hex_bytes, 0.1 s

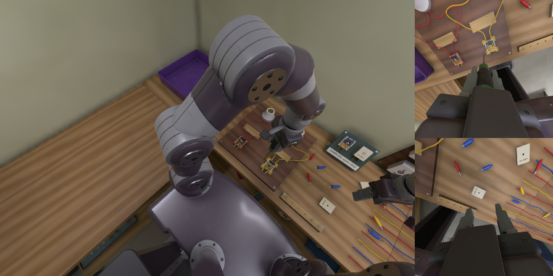R 517 577 94, 1 100 0, 99 -1 -17, 52. L 247 555 276, 1 100 0, 21 0 -98, 30. Base. Camera 749, 0 88 48, 100 0 0

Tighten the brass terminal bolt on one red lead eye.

80080080080080080073A7E17B97FF800800630C7C800800800
